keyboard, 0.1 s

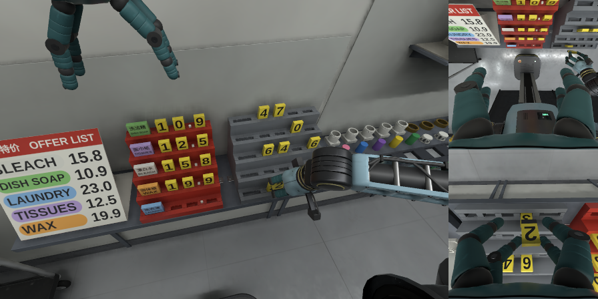R 178 499 296, -8 92 38, -98 0 -20, 59, tips 18 -38 131, 19 37 131, -19 35 131, -19 -9 132. L -141 131 267, 0 100 0, 98 0 20, 112, tips 19 66 131, 19 -66 131, -19 -66 131, -19 66 131. Base. Head -11 49. Camera 1421, 0 75 66, 100 0 0

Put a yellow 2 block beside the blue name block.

R> a24 f1 s4
